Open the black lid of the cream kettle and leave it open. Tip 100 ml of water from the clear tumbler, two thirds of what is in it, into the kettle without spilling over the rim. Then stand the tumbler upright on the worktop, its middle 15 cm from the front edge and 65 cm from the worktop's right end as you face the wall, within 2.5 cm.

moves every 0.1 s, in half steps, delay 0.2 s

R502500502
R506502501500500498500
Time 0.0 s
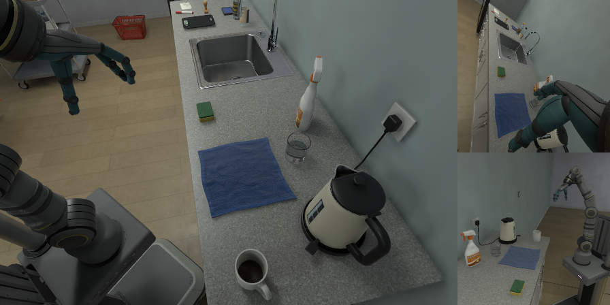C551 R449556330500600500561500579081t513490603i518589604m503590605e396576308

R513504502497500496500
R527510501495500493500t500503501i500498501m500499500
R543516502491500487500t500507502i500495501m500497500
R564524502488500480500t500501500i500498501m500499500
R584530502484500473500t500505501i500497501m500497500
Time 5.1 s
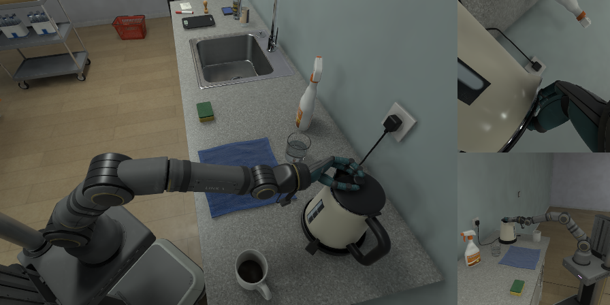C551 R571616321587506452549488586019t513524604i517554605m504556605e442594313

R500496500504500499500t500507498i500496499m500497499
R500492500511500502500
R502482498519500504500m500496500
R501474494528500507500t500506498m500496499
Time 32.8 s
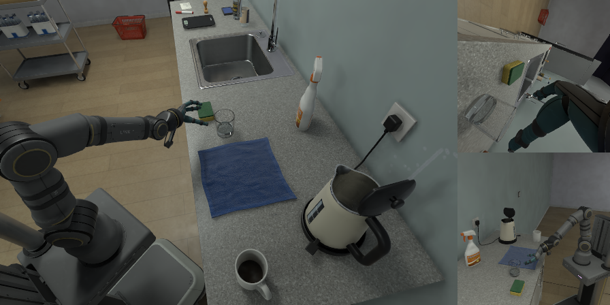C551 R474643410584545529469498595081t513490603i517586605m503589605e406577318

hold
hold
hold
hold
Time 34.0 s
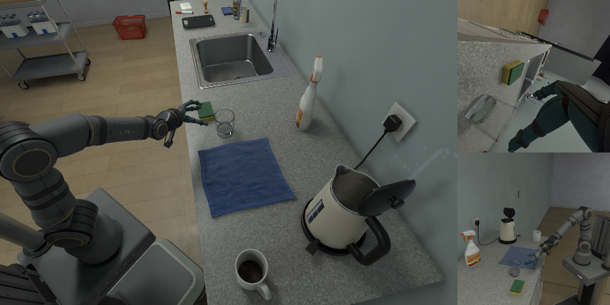C551 R474643410584545529469498595081t513490603i517586605m503589605e406577318

hold
hold
hold
hold
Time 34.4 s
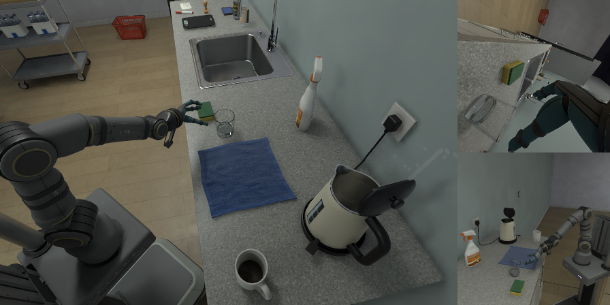C551 R474643410584545529469498595081t513490603i517586605m503589605e406577318

done
